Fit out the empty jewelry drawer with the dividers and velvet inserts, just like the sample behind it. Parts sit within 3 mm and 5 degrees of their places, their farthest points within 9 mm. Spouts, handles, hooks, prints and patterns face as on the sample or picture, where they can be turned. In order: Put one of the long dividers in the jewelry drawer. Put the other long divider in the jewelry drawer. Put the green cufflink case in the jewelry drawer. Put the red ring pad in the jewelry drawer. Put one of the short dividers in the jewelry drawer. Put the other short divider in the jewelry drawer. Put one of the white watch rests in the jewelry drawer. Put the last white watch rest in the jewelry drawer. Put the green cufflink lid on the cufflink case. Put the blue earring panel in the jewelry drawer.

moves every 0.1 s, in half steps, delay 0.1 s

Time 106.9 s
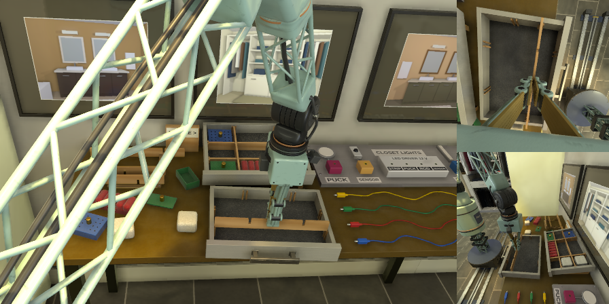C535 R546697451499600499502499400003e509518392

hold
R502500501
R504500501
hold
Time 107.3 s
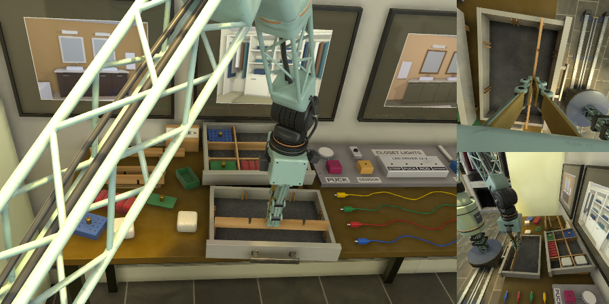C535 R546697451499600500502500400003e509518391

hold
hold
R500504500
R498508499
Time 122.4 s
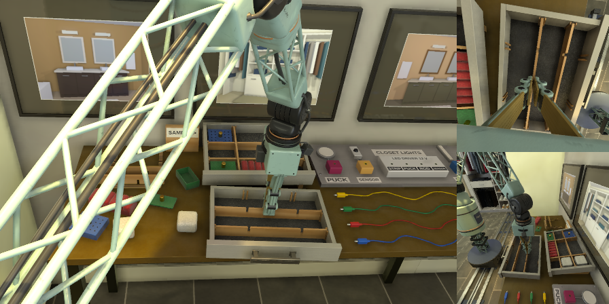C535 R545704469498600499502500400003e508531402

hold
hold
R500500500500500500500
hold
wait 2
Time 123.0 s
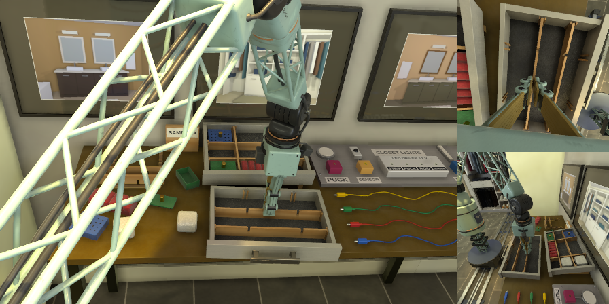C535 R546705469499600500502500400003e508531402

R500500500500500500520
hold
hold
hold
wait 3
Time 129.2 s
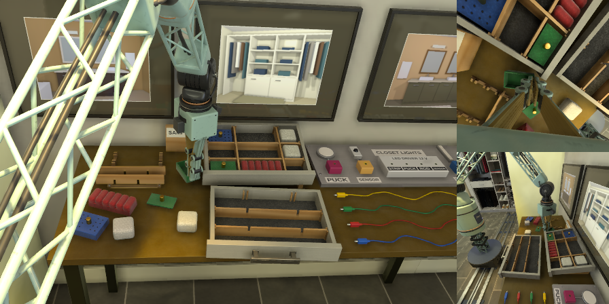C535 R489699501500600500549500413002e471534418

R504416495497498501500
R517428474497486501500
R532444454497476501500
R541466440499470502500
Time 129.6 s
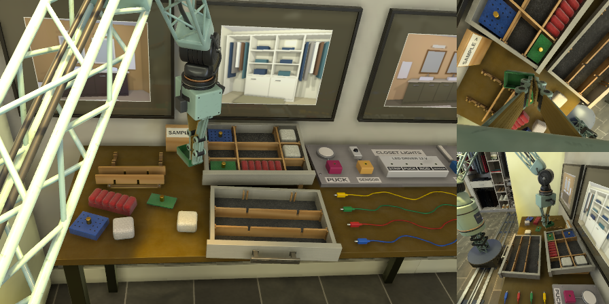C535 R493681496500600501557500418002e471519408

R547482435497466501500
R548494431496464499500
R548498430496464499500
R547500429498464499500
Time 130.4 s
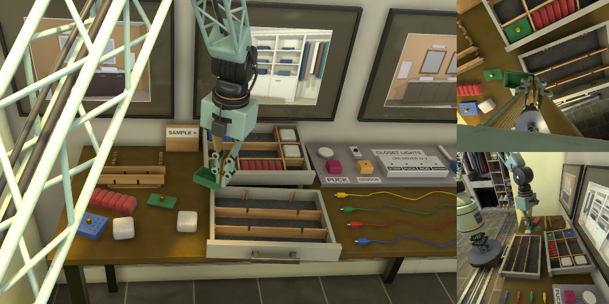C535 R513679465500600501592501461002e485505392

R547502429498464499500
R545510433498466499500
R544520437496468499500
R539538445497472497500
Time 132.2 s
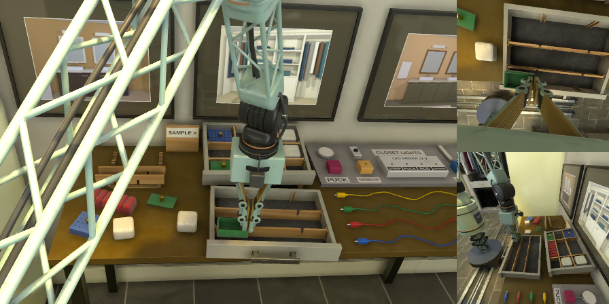C535 R528694443500600499600500499002e498509389

R502524501
R500526500
R500528500
R500528500
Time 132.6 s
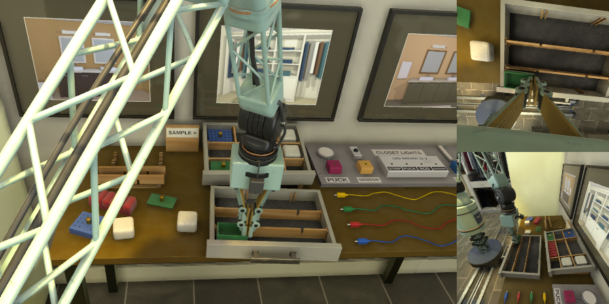C535 R528700443500600499600500499002e500512392

R500526500502498501500
R499526502
R500520500500498500500
R500512500
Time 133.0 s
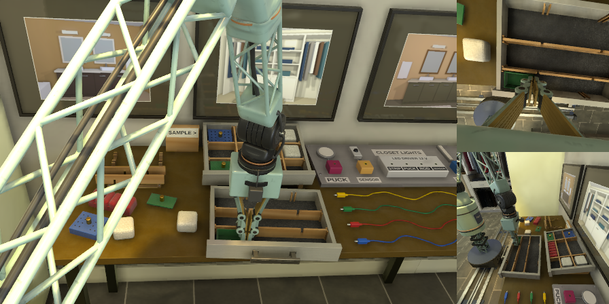C535 R528706443500600500600500500002e501516394

R500504500
hold
hold
R500500500500500500510
R500500500500500500507
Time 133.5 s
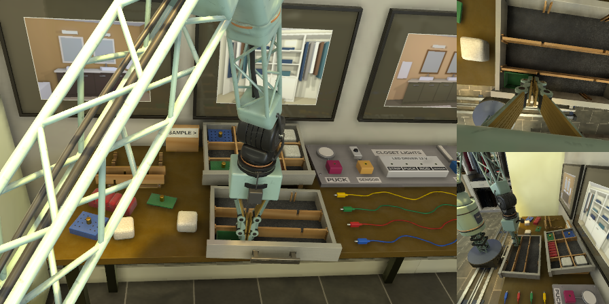C535 R528707443500600500600500501002e502517395

hold
hold
R500492500
R500476500
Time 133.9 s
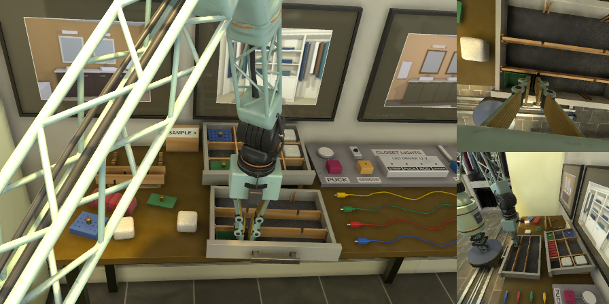C535 R528706443500600499600500501013e502517395

R500464500
R500458500
R500464500
R500478500
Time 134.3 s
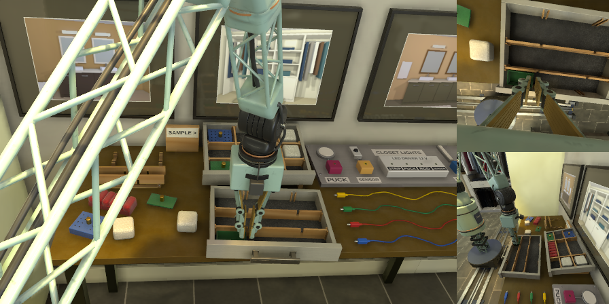C535 R528698443500600500600500501013e499511391

R500492500
hold
hold
hold
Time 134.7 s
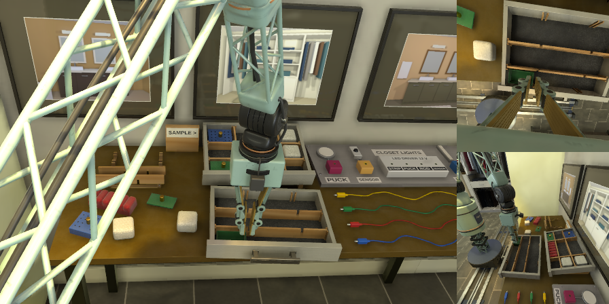C535 R528696443500600500600500501013e499510391

hold
R493484502500500500540
R484470505500502500540
R458466513500504500540
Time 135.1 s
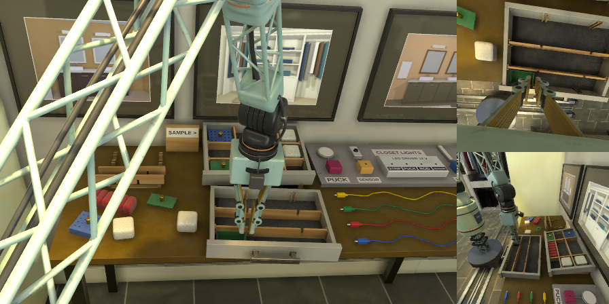C535 R527694444500600500600500500013e499510390

R431474524500506500540
R412482530498506499540
R405490532500506500540
R403500533499508502540
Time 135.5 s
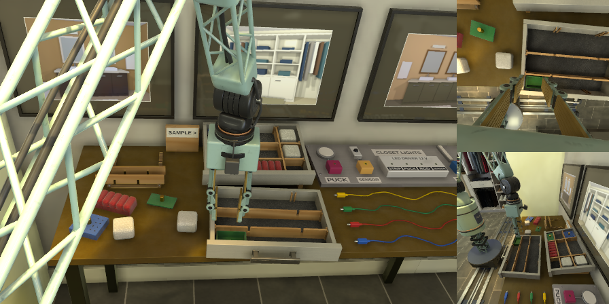C535 R511689449501600500600499496060e488505391

R401500533499508502540
R403500533499508502540
R403500533501508503540
R403502533501508503536
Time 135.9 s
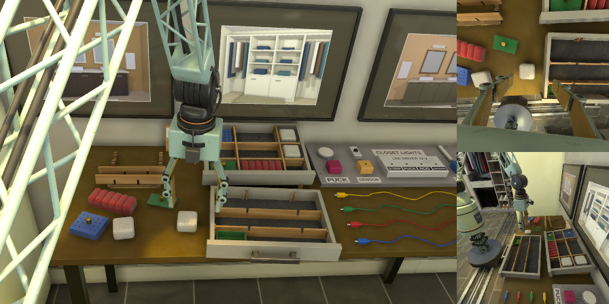C535 R487689457502600499599498489125e470505397

R403500533501508503500
R403500533501508504500
R403500533501506504500
R403502533501506503500
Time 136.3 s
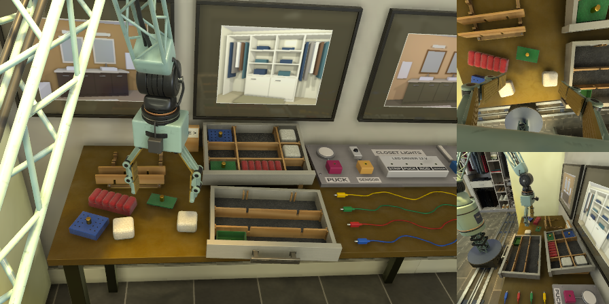C535 R466689465501600499599499483146e456506401

R401502533501508503500
R403502533501508503500
R407504535501508503500
R413516528501506503500
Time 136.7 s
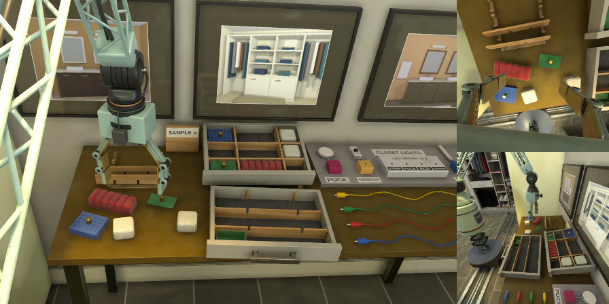C535 R447689471502600499597498478146e445508403

R424526526503506505500
R448534519
R471536512501502503500
R488528504
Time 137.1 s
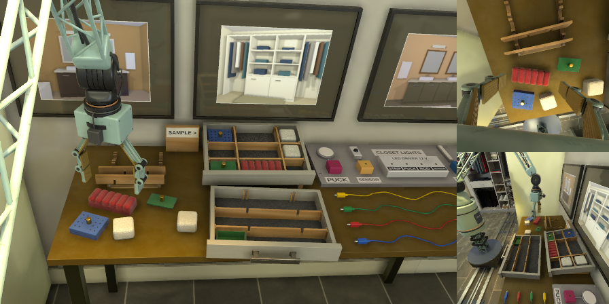C535 R433695476501600499597499474146e435514408

R497518501
hold
hold
hold
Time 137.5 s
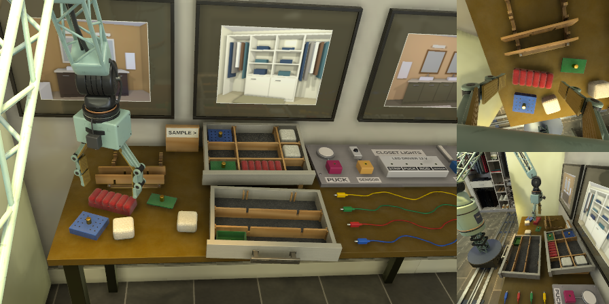C535 R432698477501600499596499474146e434517410

hold
hold
hold
R500512500
R500526500
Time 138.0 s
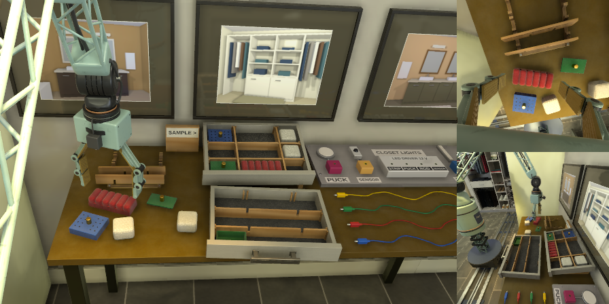C535 R432698477500600499596499474146e434517411

R499536502
R500536500
R500534500
R500530500
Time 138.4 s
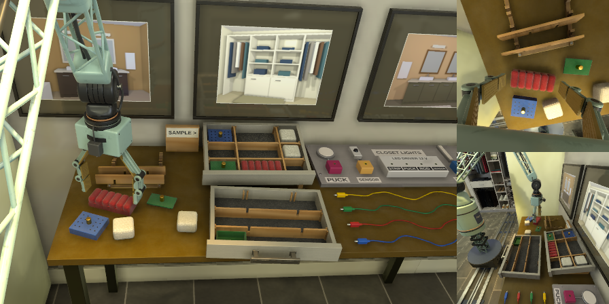C535 R432706477500600499596499474146e434523415

R500520500
R500510500
R500504500
hold
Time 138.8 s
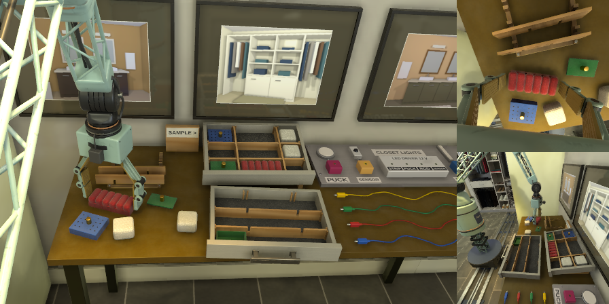C535 R432710477500600499596499474146e434525416

hold
R500500500500500500478
hold
hold
hold
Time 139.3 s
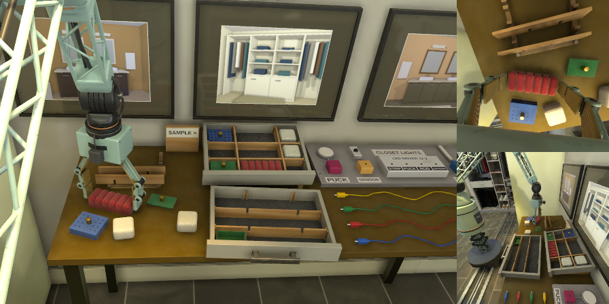C535 R432710477500600499596499474136e434525416

hold
hold
R500492500
R500476500
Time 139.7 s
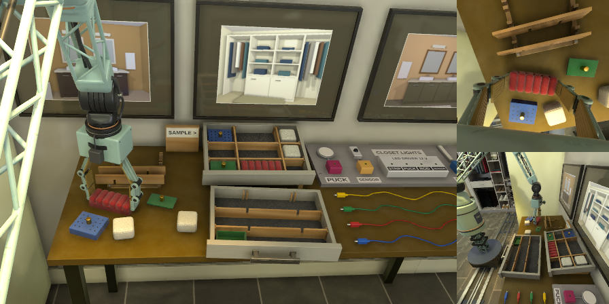C535 R432709477500600499596499474124e434524416

R503452499
R503428499
R516418497
R537422491498498499500
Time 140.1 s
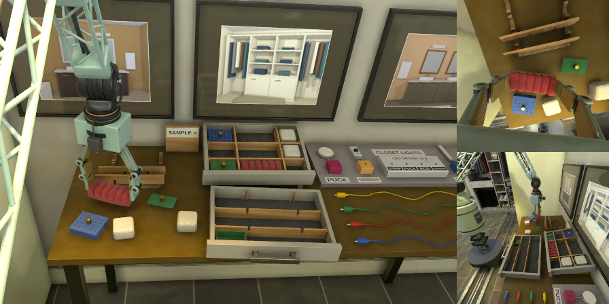C535 R432698476500600500596500474124e434518411

R560440484497496501500
R581460478497494501500
R594480476498492499500
R599492474498492499500
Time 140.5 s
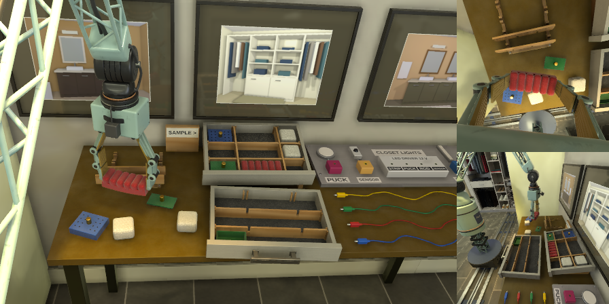C535 R447686472500600500597500477124e443507403

R601498474498494499500
R602500472499494497500
R602502472499494497500
R602500472499494497500
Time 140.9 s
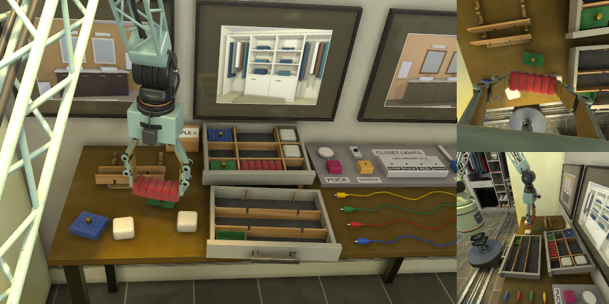C535 R469686466499600499599501483124e457505400

R602500472499492497500
R600500472499492497500
R600500472499494497500
R602502472499494497500
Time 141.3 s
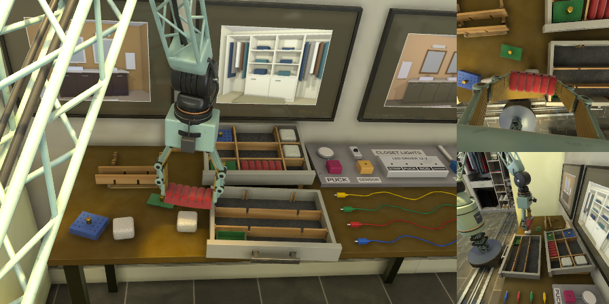C535 R494685459499600499599501489124e475504395

R602500472499494496500
R602500472501494496500
R600500472501492498500
R602500472499492497500
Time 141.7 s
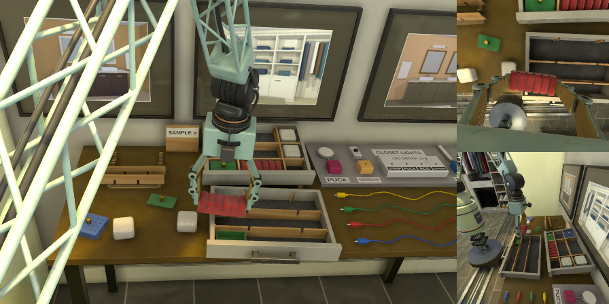C535 R517685453499600500600501494124e489505390

R599502474499494496500
R599502474499494496500
R595508474499494497500
R587520478499494497500
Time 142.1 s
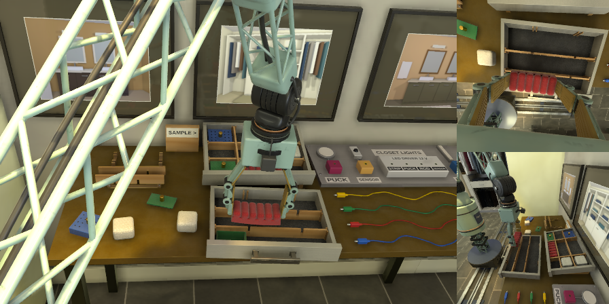C535 R538686447499600500600501500124e503508386

R569532481499496496500
R544538489501498496500
R520532496
R507524498
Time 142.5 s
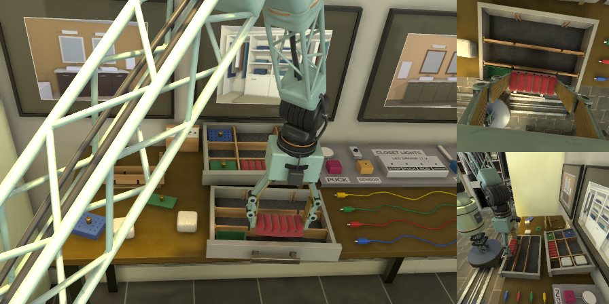C535 R549693444499600500600501502124e510512386

R500512500
hold
hold
hold
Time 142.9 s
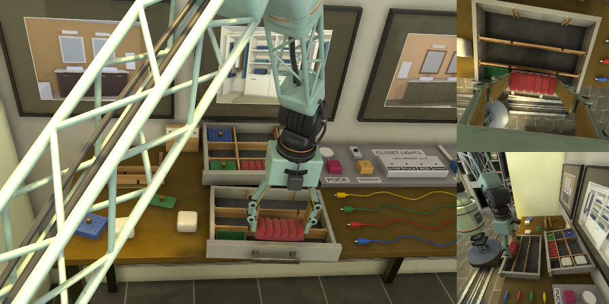C535 R549695444500600500600500502124e511514387

hold
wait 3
R500508500
R500516500
R500524500
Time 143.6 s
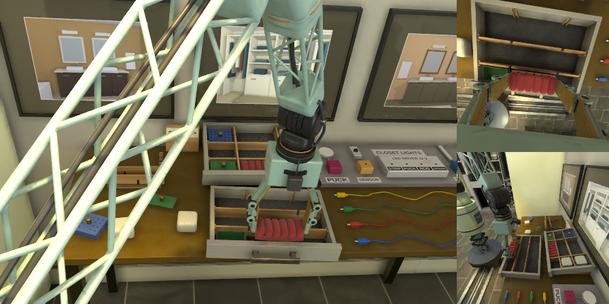C535 R549696444500600500600500502124e511515387

R500526500
R500528500
R500528500
R500526500
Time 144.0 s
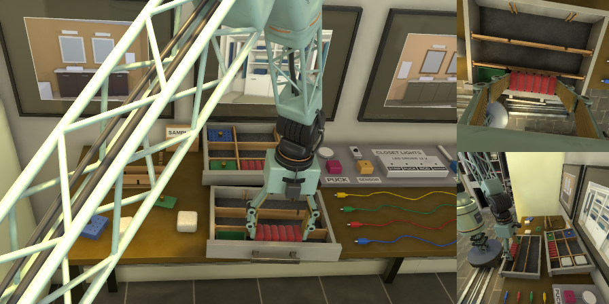C535 R549702444500600500600500502124e513519390

R500526500
R500520500
R500512500
hold
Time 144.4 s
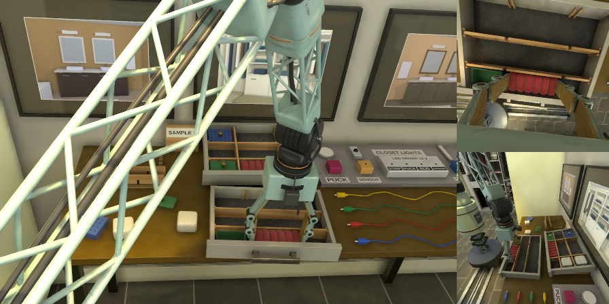C535 R549707444500600500600500502124e514522392

hold
hold
R500500500500500500513
hold
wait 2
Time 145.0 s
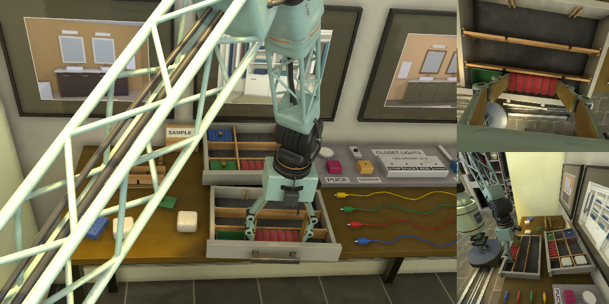C535 R549707444500600500600500502129e514523392

hold
hold
R500492500
R500478500
R500464500
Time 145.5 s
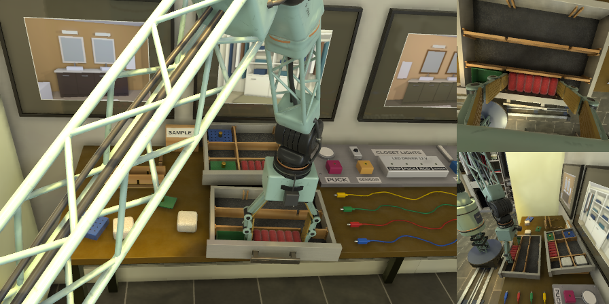C535 R549707444500600500600500502138e514522392

R500458500
R500464500
R502478501
R500492500
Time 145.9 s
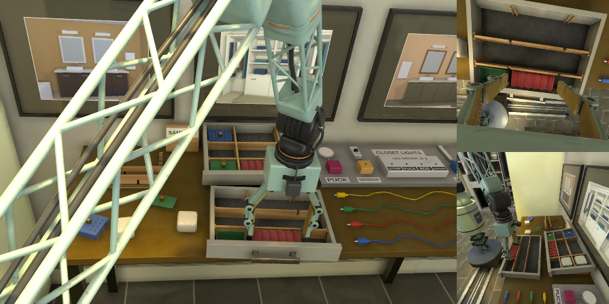C535 R549698444500600500600500502138e512516388

R500498500
hold
hold
hold
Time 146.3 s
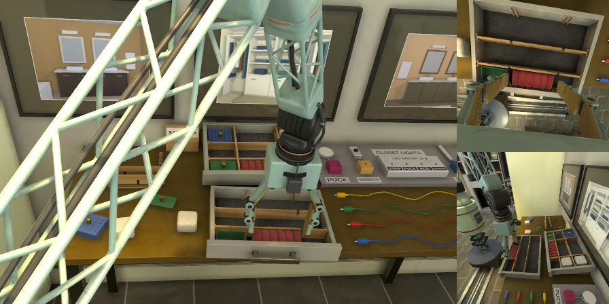C535 R549697444500600500600500502138e512516388

R494484504500502500460
R482470509500506500460
R455464521500518500460
R432470534500528500500
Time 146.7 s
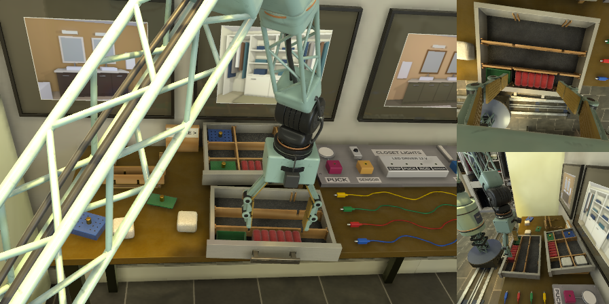C535 R546693445500600500600500498134e510514387

R414482545498532499460
R407492547498536499460
R403498550499538502460
R403498550501538503460
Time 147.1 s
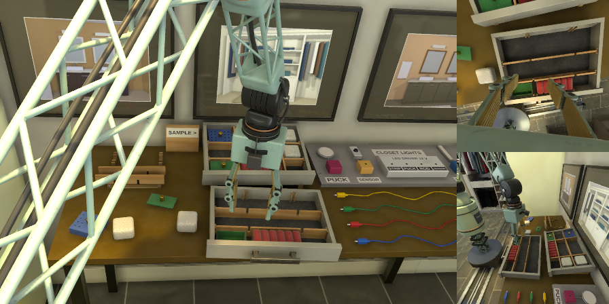C535 R527690455501600499596498471078e497510392

R406500549501536503460
R404502548501536503466
R404500548501538503500
R404500548501538503500
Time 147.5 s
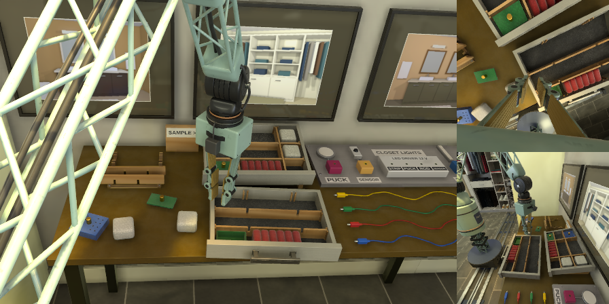C535 R506689466501600499584498445022e483511398

R403500550501538503500
R403502550501538503500
R404502548501538503500
R404500548503538503500
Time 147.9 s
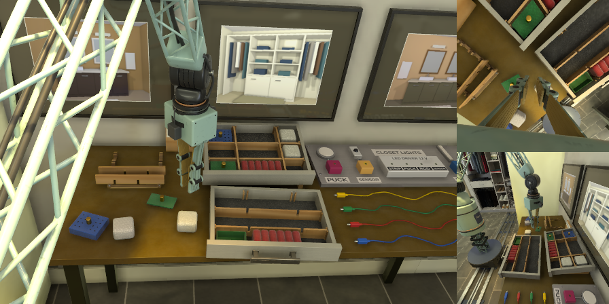C535 R485690477501600498564498423022e469513405

R404500548503538503500
R404500548501536503500
R404502548501536503500
R406502549503536503500
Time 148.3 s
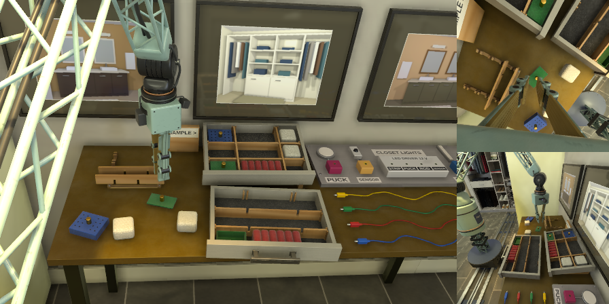C535 R464689488501600499539498408022e456517410

R410504548503536503500
R416510544501534503500
R434520533501526503500
R456524524504516501500
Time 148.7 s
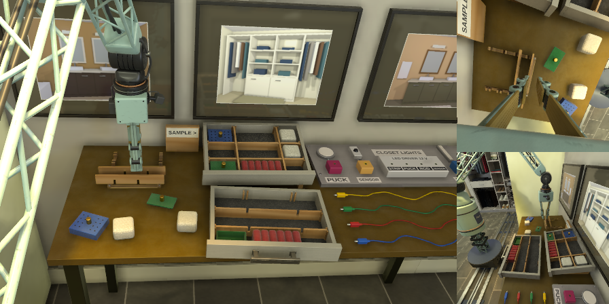C535 R445691498501600498514498401022e444523415

R479520512503508503500
R492514504
R502506501
R500502500502500501500
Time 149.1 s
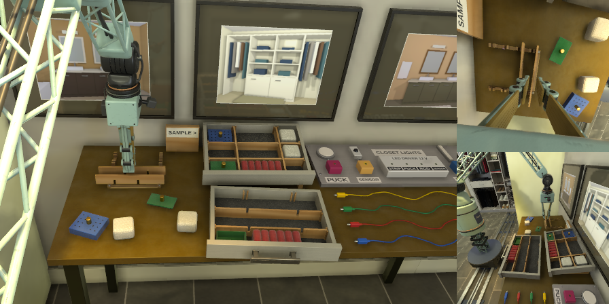C535 R440695501500600499508499400022e440527418

R500500500
hold
hold
hold
hold
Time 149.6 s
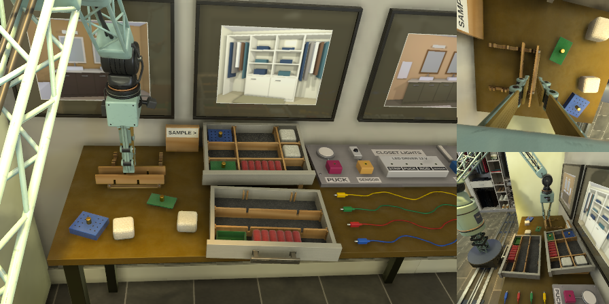C535 R440695501500600500508500400022e440527417

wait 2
R501516498
R501532498
R501542498
R499540497
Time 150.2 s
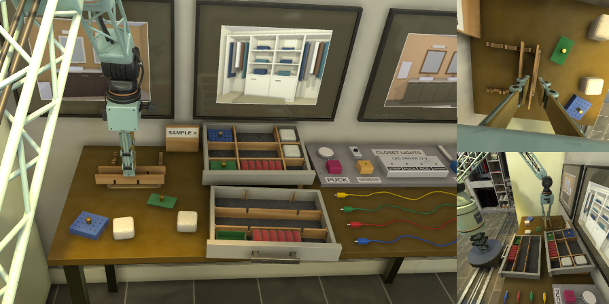C535 R440700500500600499508499400022e440529419

R500530500
R500516500
R500504500
R500502500
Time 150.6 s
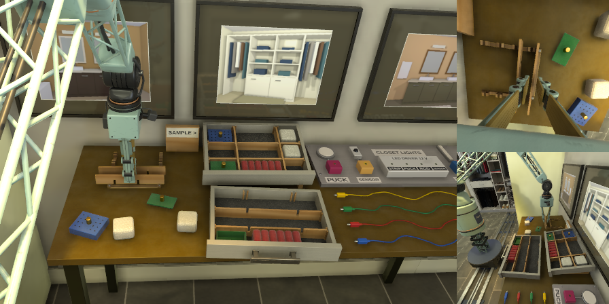C535 R440705500500600499508499400022e440533421

hold
hold
R500500500500500500478
hold
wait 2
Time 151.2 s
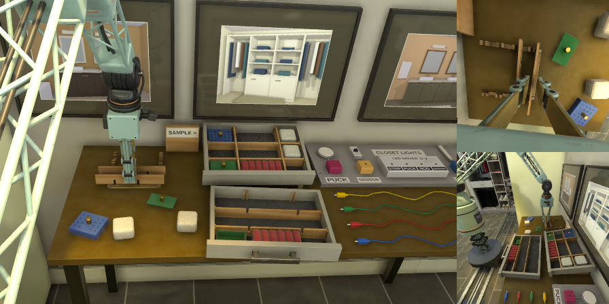C535 R440705500500600500508500400017e440533421

hold
hold
hold
hold
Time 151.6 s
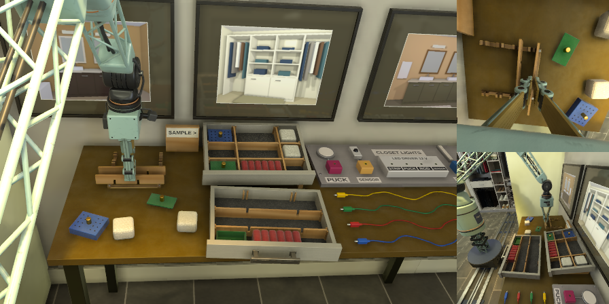C535 R440705500500600500508500400004e440533421

R500498500
R500484500
R500464500
R503438499
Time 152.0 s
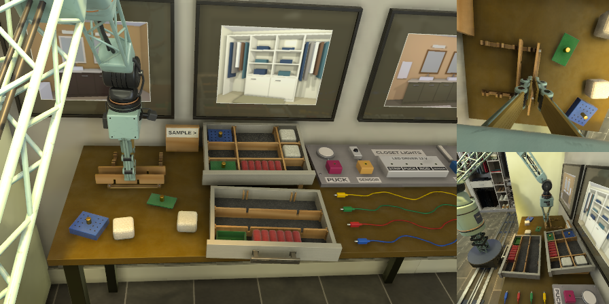C535 R441703500500600500508500400003e440531420

R507424498500498500500
R528422492497490501500
R551432487497482501500
R574452480497476501500
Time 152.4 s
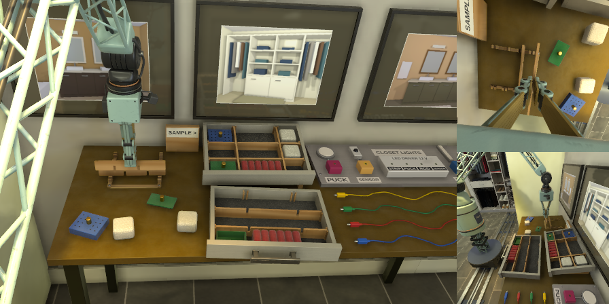C535 R443689499500600500511500401003e442522414

R588472474500472500500
R597488473500468500500
R600496472499466497500
R599500474499466497500
